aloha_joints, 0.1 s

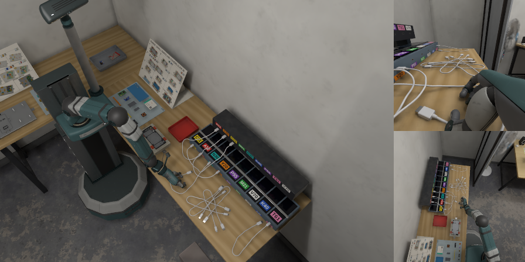R joints -23 67 98 -41 54, 637 287 1, 23 63 -74, 95 -29 5, 17, tips 17 24 106, 17 70 108, 7 43 74. Torso joints 711. Base. Camera 1367 -139 1703, -46 34 -82, 63 78 -3
[-0.404, 1.169, 1.711, -0.713, 0.941, 0.18, 0.017, 0.024, 0.106, 0.017, 0.070, 0.108, 0.007, 0.043, 0.074, 0.711, 0.000, 0.000, 0.000]

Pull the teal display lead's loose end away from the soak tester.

[-0.369, 1.158, 1.760, -0.752, 0.941, 0.18, 0.017, 0.024, 0.107, 0.017, 0.070, 0.108, 0.007, 0.043, 0.074, 0.711, 0.000, 0.000, 0.000]
